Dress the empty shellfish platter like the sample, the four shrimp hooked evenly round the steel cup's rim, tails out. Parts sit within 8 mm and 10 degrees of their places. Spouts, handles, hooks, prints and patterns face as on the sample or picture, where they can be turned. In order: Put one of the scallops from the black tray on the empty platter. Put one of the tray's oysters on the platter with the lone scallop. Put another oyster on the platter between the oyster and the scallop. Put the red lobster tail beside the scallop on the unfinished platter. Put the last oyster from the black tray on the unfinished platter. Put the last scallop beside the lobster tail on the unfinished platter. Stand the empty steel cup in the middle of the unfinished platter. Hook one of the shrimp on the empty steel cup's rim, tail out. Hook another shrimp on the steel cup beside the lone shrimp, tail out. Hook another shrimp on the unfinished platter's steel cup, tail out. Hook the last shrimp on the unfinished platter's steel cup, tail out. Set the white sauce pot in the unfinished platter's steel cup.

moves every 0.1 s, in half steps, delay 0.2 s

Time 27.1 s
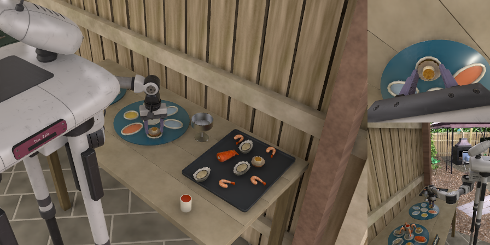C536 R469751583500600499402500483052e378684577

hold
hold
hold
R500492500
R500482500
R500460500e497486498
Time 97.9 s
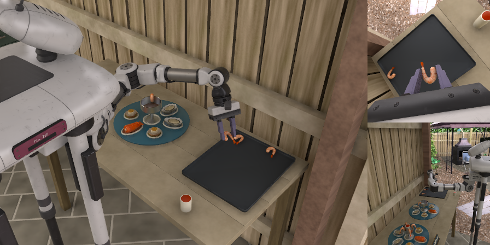C536 R540721537517593467407504463036e446683583

R415502586538518511500
R417502587539518509500
R419502588541516507500
R419500588540516505500
R420498586540516505500e417476496
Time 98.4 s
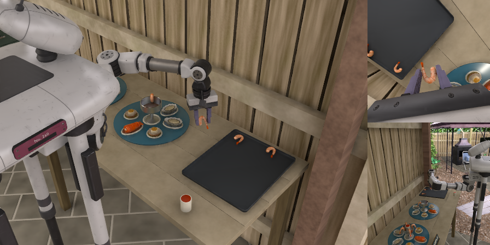C536 R517721560506600501402506480036e429670585

R420498586540516505500
R421500585539516502500
R421500585539514499500
R422502583540514497500
R425506582538514496500
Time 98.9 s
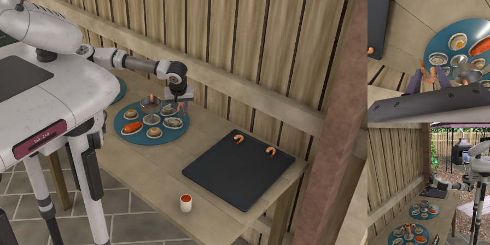C536 R493721586507591541400508499036e400663581

R431508577537514495500
R437510567532512495500
R457506544521508497500
R479502522511504498500
R493500510
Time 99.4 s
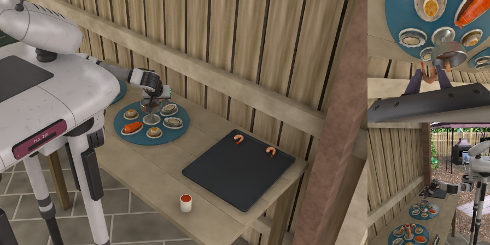C536 R476723604515575565401510512036e380663574

Re497508501
R500500500
hold
R501502498
R502508501
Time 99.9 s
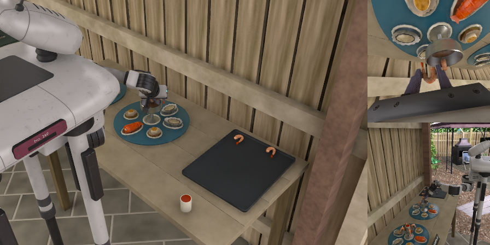C536 R474723606516573567401510514036e375664572

R502514504
R504520505
R504522505
R502522504
R502522501
